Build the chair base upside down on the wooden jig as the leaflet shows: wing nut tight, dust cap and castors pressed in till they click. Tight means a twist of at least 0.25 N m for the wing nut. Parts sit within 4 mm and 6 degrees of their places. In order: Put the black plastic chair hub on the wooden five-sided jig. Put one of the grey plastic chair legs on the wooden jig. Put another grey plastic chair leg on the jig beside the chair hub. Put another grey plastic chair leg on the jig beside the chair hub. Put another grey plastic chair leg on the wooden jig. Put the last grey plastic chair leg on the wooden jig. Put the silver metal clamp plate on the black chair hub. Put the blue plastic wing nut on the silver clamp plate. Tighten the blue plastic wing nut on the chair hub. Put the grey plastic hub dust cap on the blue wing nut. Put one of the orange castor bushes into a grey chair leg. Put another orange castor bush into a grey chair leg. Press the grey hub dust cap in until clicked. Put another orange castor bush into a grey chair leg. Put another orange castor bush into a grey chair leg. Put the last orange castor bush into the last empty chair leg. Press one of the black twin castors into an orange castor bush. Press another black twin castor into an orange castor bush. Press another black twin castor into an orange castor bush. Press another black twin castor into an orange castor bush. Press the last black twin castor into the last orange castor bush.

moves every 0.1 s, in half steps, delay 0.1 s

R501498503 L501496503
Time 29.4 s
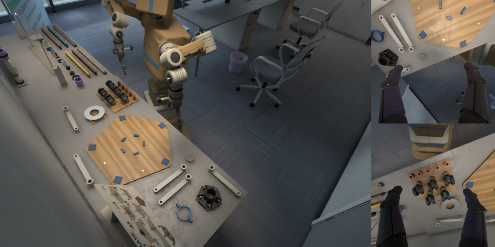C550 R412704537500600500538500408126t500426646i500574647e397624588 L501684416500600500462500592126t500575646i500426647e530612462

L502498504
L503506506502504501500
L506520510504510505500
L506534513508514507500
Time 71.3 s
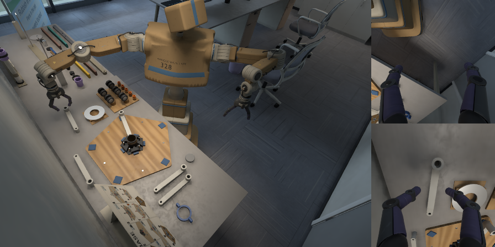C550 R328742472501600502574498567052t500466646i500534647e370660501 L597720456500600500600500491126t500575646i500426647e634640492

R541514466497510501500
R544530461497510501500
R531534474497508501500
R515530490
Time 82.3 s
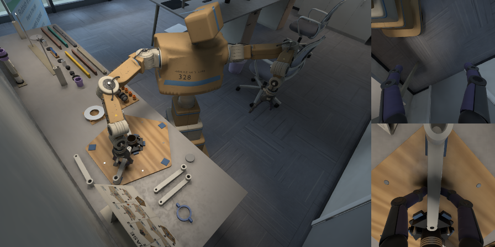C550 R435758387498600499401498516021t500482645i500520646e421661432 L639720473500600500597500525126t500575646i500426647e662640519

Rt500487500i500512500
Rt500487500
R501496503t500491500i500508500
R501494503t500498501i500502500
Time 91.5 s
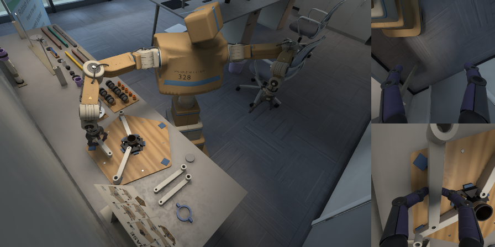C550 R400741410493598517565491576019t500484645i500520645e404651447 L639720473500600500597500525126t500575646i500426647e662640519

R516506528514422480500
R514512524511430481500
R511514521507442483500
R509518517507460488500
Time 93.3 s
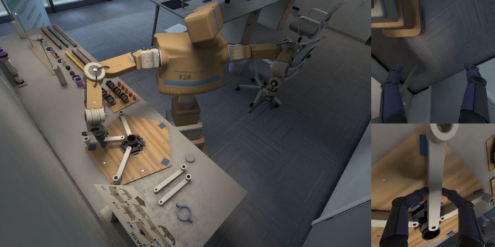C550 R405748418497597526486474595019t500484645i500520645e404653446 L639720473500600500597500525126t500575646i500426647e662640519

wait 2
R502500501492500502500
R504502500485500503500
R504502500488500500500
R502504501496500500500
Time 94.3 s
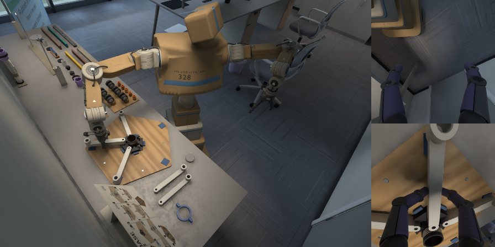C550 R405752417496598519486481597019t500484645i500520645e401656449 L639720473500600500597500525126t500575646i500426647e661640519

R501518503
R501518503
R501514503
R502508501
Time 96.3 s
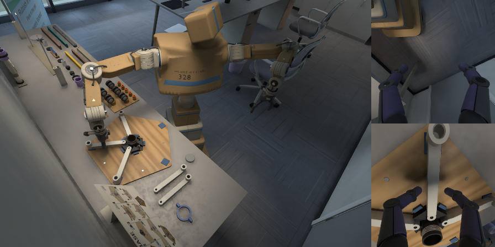C550 R406749417496598517483482597047t500468646i500532647e399655451 L639720473500600500597500525105t500561646i500439647e662640519

R562398513497446489500 Lt500495500i500511500
R579412516495430488500 Lt500494500i500511500
R588432520495420488500e517444499 Lt500493500i500511500
R595450519494414490500e522454490 Lt500492500i500511500
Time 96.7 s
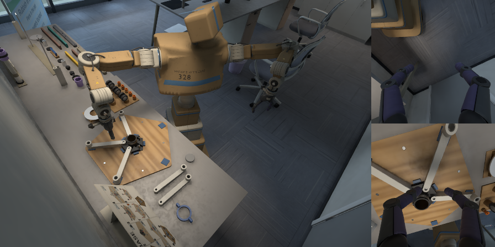C550 R418728419497599512447488584047t500468646i500532647e398644455 L639720473500600500597500525085t500554646i500452647e661640519

R594466518494416490500e525466485 Lt500492500i500512500
R593476520494416490500e530468481 Lt500492500i500510500
R588484520493420491500e532472477 Lt500492500i500505500
R577490515494430494500 Lt500492500i500504500
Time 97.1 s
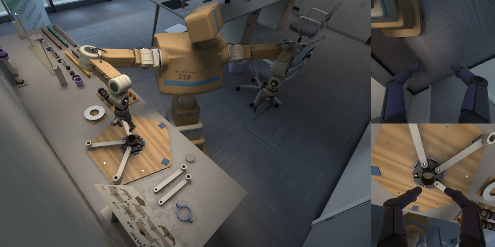C550 R436721422497600506410495543047t500468646i500532647e403635453 L639721473500600500597500525065t500546646i500464647e661640519

R565494513496442495500 Lt500493500i500501500
R547496511498458496500 Lt500491498i500517496
R530498508498472496500 Lt500495500i500501500
R516498505499486497500 Lt500492499i500510498
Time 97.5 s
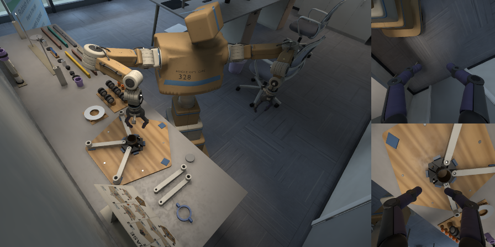C550 R453719424499600500400499494047t500468646i500532647e409631448 L639720473500600500597500525048t500535646i500470647e661640519

Lt500499500i500493501
hold
Lt500502501i500493501
hold
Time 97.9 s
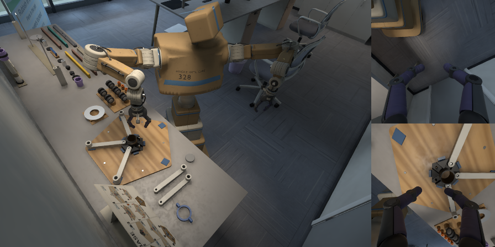C550 R455719425500600500401500487047t500468646i500532647e410631448 L639720473500600500597500525041t500531645i500473646e661640519

hold
R496498502 L501498503
hold
hold
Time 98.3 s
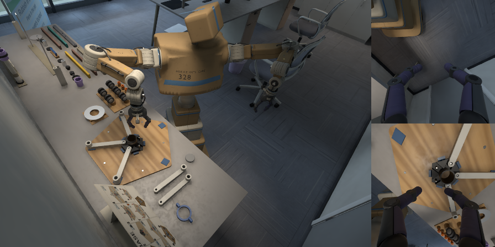C550 R455719425500600500401500488047t500468646i500532647e410631448 L639721473500600500597500525046t500532646i500469646e662640519

hold
B500500496
B500500485
B500501472
B499501459
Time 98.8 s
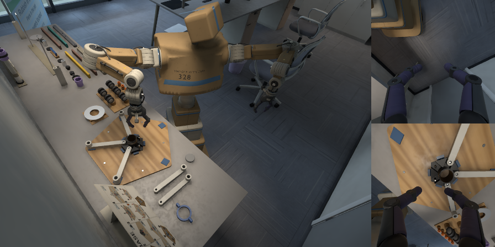C550 R453719426500600500401500490047t500468646i500532647e408631450 L639721470500600500597500523046t500532646i500469647e662640516

B499501447
B499502437
B499502430
B499502427
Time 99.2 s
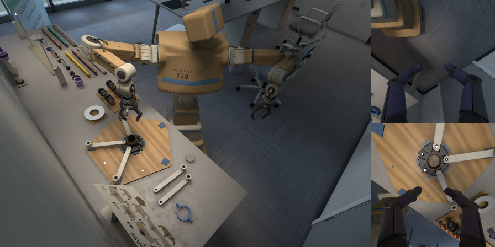C550 R439719438500600500400500505047t500468646i500532647e400631469 L630720454500600500600500508046t500532646i500469647e660640496

B498502429
B498502431
B499501437
B500501447
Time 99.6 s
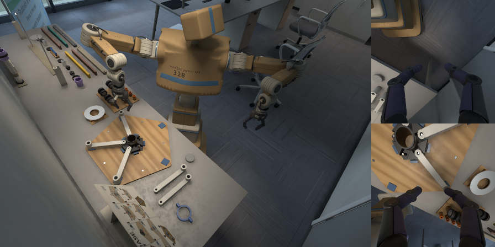C550 R425719459500600500404500527047t500468646i500532647e392631498 L614720433500600500599500486046t500532646i500469647e652640467

B499501458
L502498501 B499501471
B500500487
B501500491
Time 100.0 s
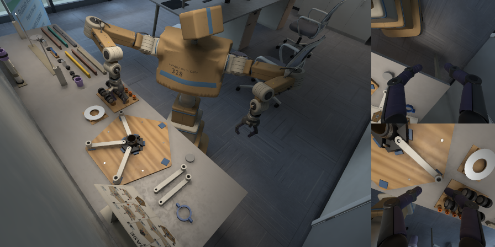C550 R418719473500600500408500539047t500468646i500532647e391631516 L602720422500600500596500473046t500532646i500469647e644640451

B502500484
B504499471
R499500502 B506498458
B507498446
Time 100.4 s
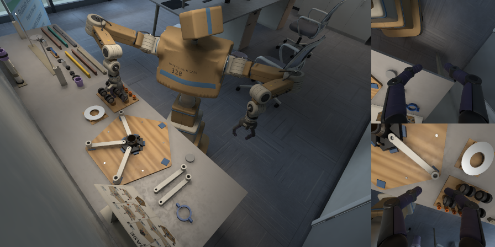C550 R415719478499600500410500544047t500468646i500532647e390631522 L596721417500600500595500468046t500532646i500469647e640640444

B508498437
B509497431
B510497428
B510497428
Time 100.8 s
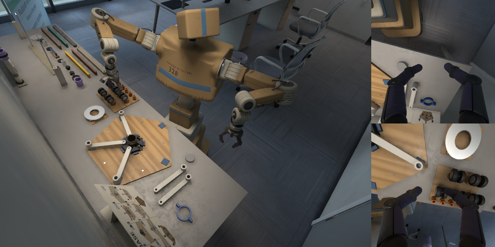C550 R408719493500600500418500558047t500468646i500532647e391631544 L577721404500600500589500454046t500532646i500469647e621640421

B509497431
B508498439
B506498449
B505498459
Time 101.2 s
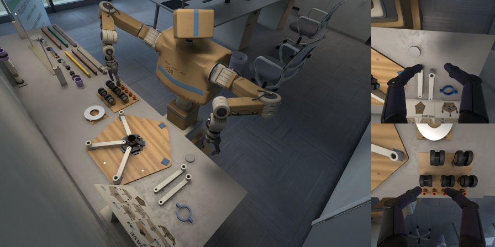C550 R401719518500600500434500575047t500468646i500532647e396631568 L545720392500600500575500434046t500532646i500469647e596640400

B504499472
B502500486
hold
R503496502
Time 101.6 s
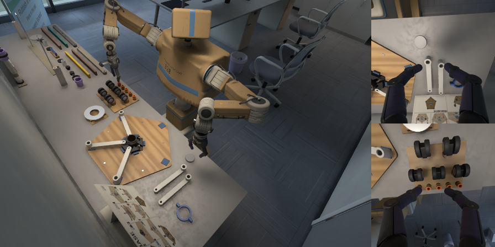C550 R401719527500600500441500581047t500468646i500532647e399631578 L533720389500600500569500428046t500532646i500469647e584640392

hold
hold
L489498484
L476500462e465480496
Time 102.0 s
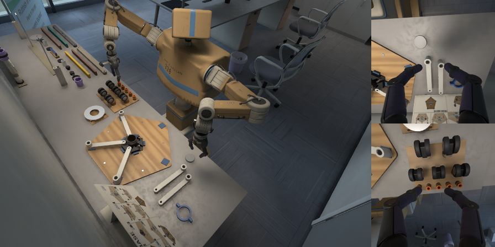C550 R401719527500600500441500581047t500468646i500532647e400631578 L533720389500600500569500428046t500532646i500469647e584640392

L460504437e444476493
L449508417e428486488
L442524405497498501500e414506484
L439540403
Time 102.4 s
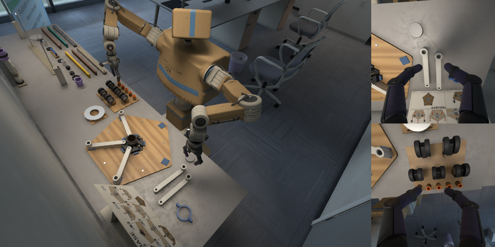C550 R401719527500600500441500581047t500468646i500532647e399631577 L525722376500600501569501428046t500532646i500469647e573637391

L448562416
L457580428496498502500
L470586452e437572493
L485580475e461572495
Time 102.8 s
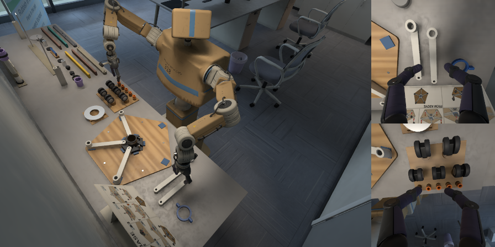C550 R401719527500600500441500581047t500468646i500532647e400631578 L513735357501600501570500429046t500532646i500469647e552645388

L496560491e479554499
L499542497e487542499
L500520500e491522499
hold
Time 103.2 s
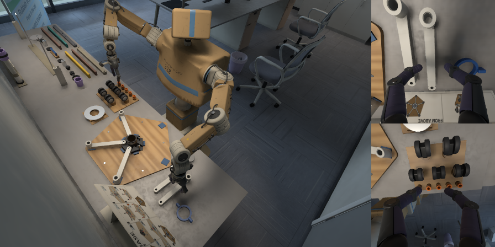C550 R401719527500600500441500581047t500468646i500532647e400631578 L511749353500600500570500429046t500532646i500469647e547657388

hold
hold
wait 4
L500496504
hold
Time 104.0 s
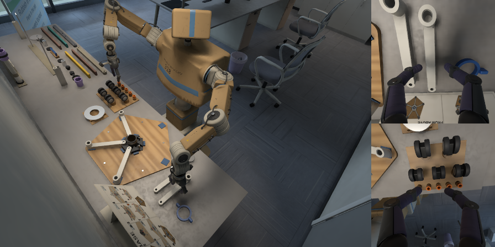C550 R401719527500600500441500581047t500468646i500532647e400631578 L510750353500600500571500429046t500532646i500469647e547657388

hold
hold
L503498502
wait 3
L495504504501502498500t500495499i500505499
L488512505t500483495i500522493
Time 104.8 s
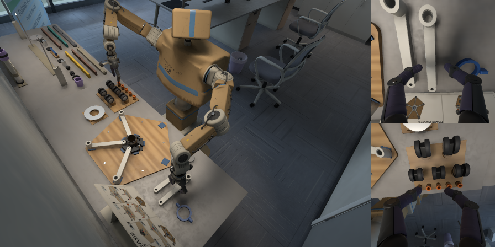C550 R401719527500600500441500581047t500468646i500532647e400631578 L510750353500600500571500429046t500532646i500469647e547657387

L491514504t500493498i500509498
L500514504t500483495i500525492
L502524504t500507503i500491504
L502538501
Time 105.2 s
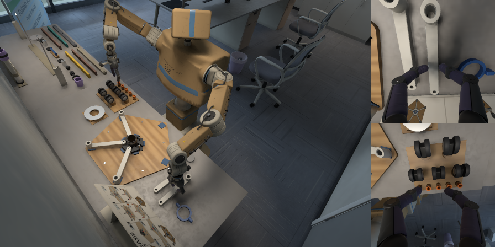C550 R401719527500600500441500581047t500468646i500532647e400631578 L509754353501600500570500428019t500519643i500484643e543660388

L502538501
L501528503
L502514504t500501500
hold
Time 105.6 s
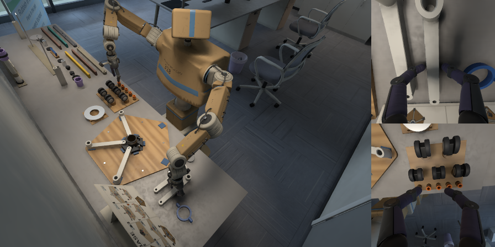C550 R401719527500600500441500581047t500468646i500532647e400631578 L509762353501600501570500429035t500527646i500475647e541665389

hold
hold
Lt500495500i500505500
hold
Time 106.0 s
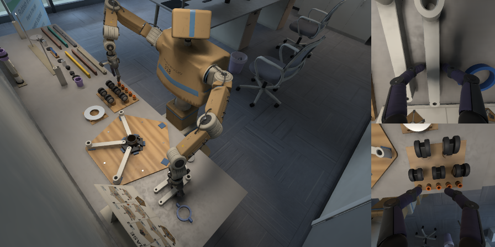C550 R401719527500600500441500581047t500468646i500532647e400631578 L508762353500600500570500428036t500527646i500474647e541666389

Lt500495500i500505500
Lt500495500i500505500
Lt500495500i500505500
Lt500497500i500505500
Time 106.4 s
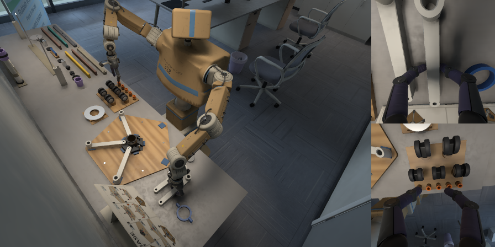C550 R401719527500600500441500581047t500468646i500532647e400631578 L508762353500600500570500428024t500520646i500480647e541666389

Lt500493497i500511496
Lt500479490i500530485
Lt500468481i500545470
Lt500465479i500547466
Lt500466480i500548466
hold
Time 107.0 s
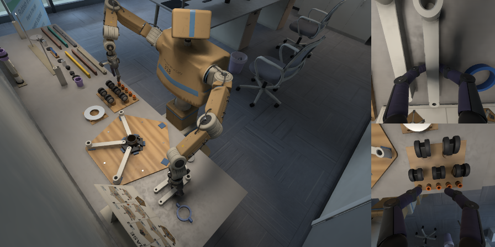C550 R401719527500600500441500581047t500468646i500532647e400631578 L508763353500600500570500428019t500517645i500482646e541666389

Lt500467481
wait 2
L502476504
L500456504500502500500
L493434517500510500500
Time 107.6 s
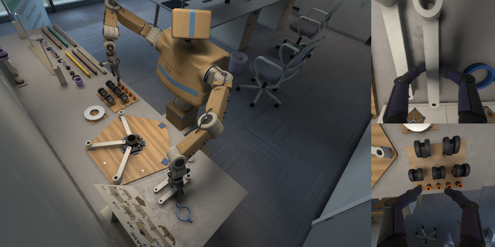C550 R401719527500600500441500581047t500468646i500532647e400631578 L508760353500600500570500428019t500517645i500482646e542665389

L480420534500522500500
L463426562500540500500
L448442583500554500500
L439458596501564498500e468466511
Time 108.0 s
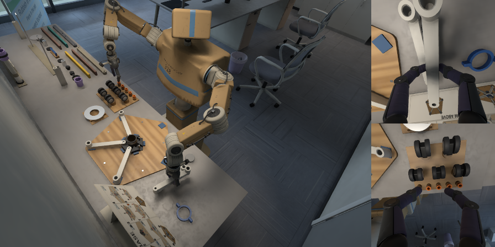C550 R401719527500600500441500581047t500468646i500532647e400631578 L502745363500600499552499414019t500517645i500482646e545654388

L435474599503566499500e453470516
L434486600502568501500
L436494601500568500500
L438500598501564498500
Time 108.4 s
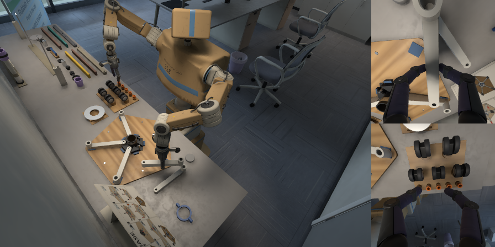C550 R401719527500600500441500581047t500468646i500532647e399631578 L488741384500600499504499400019t500517645i500482646e538648391

L440506594503562499500
L450514580502552501500
L463520559502540501500
L478526538502526501500
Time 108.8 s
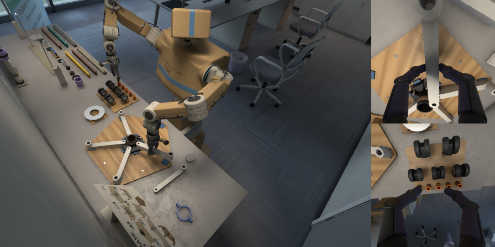C550 R401719527500600500441500581047t500468646i500532647e400631578 L475743403501600500462500407019t500517645i500482646e524648397

L492524518500512500500
L499512506499504502500
hold
hold
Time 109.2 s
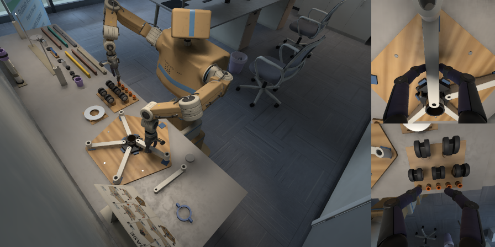C550 R401719527500600500441500581047t500468646i500532647e400631578 L473748407501600499454500411019t500517645i500482646e519651400

hold
hold
L504496498
hold
L505498499
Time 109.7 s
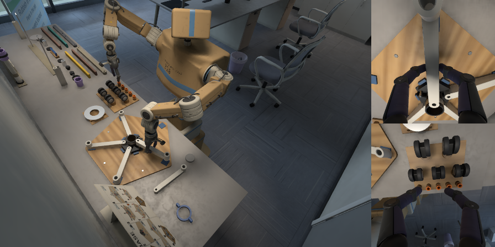C550 R401719527500600500441500581047t500468646i500532647e400631578 L473748406500600499454500411019t500517645i500482646e520651400

L504498500
hold
hold
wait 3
L504498500504500498500
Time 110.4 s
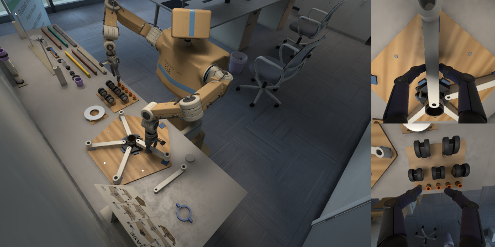C550 R401719527500600500441500581047t500468646i500532647e400631578 L473748406500600499454500411019t500517645i500482646e520651400

L505502499505500496500
L504504500
L504506500
L504512500
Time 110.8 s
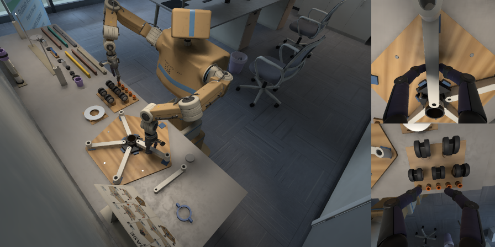C550 R401719527500600500441500581047t500468646i500532647e400631578 L473749406502600502454502411019t500517645i500482646e519652400

L503518499500500500500
L502520501
L502518501t500468482i500548465
L504518500
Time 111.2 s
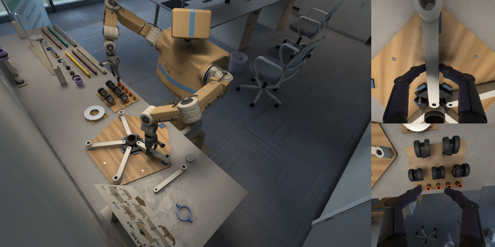C550 R401719527500600500441500581047t500468646i500532647e400631578 L473754406503600502454503411019t500517645i500482646e518655400

L504518500
L502514501
L502510501
L503504499
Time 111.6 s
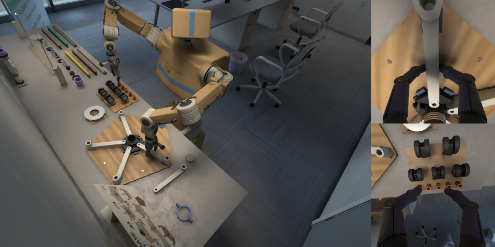C550 R401719527500600500441500581047t500468646i500532647e400631578 L473758406503600502454503411019t500517645i500482646e518658401

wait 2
Lt500483493i500528487
Lt500499500i500501500
Lt500502500i500498500
Lt500504500i500496500
Lt500511500i500490500
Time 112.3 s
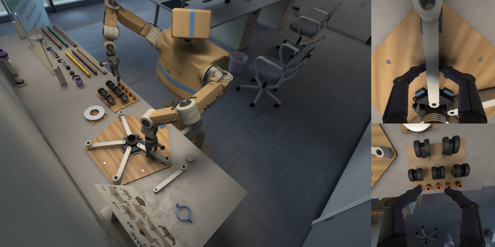C550 R401719527500600500441500581047t500468646i500532647e400631578 L473758406502600502454503411021t500518645i500480647e517659401

Lt500515500i500487499
Lt500510501i500491500
L503484502t500503500i500496500
L504464500e501472498
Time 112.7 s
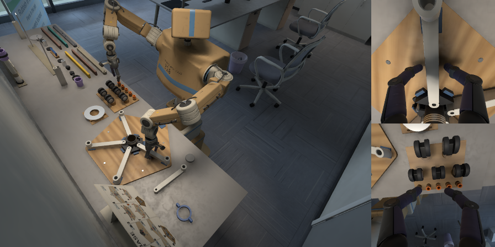C550 R401719527500600500441500581047t500468646i500532647e400631578 L473758406502600502454503411047t500532646i500469646e517659401

L516444484500484500500t500499500i500501500
L536432459500460500500
L554440432498436499500
L569462415498420499500
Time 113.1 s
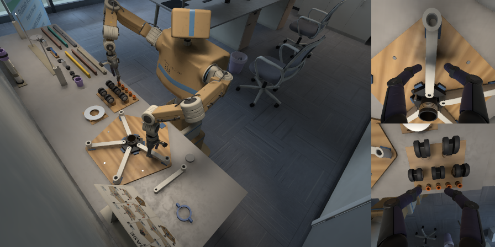C550 R401719527500600500441500581047t500468646i500532647e400631578 L477748402502600501467502405046t500531646i500468646e523651397

L577482406497410501500
L576496403497410501500
L570506413498418499500
L560518426500428500500
